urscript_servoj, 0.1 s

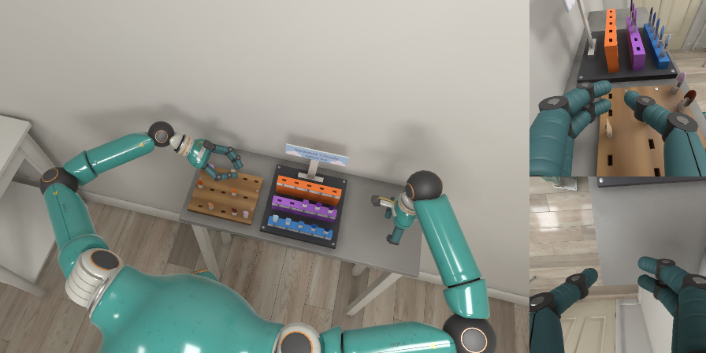R joints 110 95 -73 104 108 -97 30, 454 -371 179, 1 0 -100, 99 11 1, 44, tips 0 -31 145, 12 30 146, -12 31 147. L joints 64 68 -39 105 -57 50 -150, 505 92 100, 9 -88 -47, -99 -5 -11, 14, tips 0 16 146, 12 -15 147, -12 -15 147. Torso joints 425. Base. Camera -31 -174 1198, 44 14 -89, 34 -94 2
servoj([1.9257, 1.6660, -1.2719, 1.8188, 1.8827, -1.7002, 0.5149]) # right
rq_move(165) # right
set_thumb([0.000, -0.031, 0.145]) # right
set_index([0.012, 0.030, 0.146]) # right
set_middle([-0.012, 0.031, 0.147]) # right
servoj([1.1124, 1.1947, -0.6747, 1.8363, -0.9992, 0.8707, -2.6167]) # left
rq_move(228) # left
set_thumb([0.000, 0.016, 0.146]) # left
set_index([0.012, -0.015, 0.147]) # left
set_middle([-0.012, -0.015, 0.147]) # left
set_torso([0.425])
set_base([0.000, 0.000, 0.0000])

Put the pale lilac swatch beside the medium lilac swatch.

servoj([1.0344, 1.2344, -0.6031, 1.7593, -0.9161, 0.9640, -2.7454]) # left
rq_move(227) # left
set_thumb([0.000, 0.015, 0.146]) # left
set_middle([-0.012, -0.014, 0.147]) # left
